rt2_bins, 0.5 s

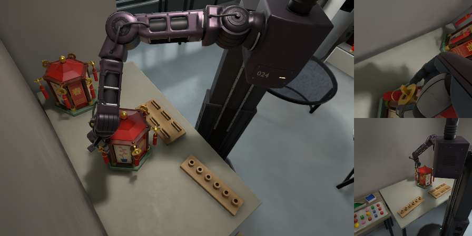R 311 -530 205, 11 23 -97, -41 -88 -25, 22, tips 13 14 104, 12 61 105, 5 37 59, -8 34 52, -18 33 47. Base. Camera 668 -293 910, -62 2 -78, -12 99 12

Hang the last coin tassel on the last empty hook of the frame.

0 128 128 127 128 128 128 173 128 122 128 127 134 129 128 128 128 128 128 128 128 128 128 128 128 128
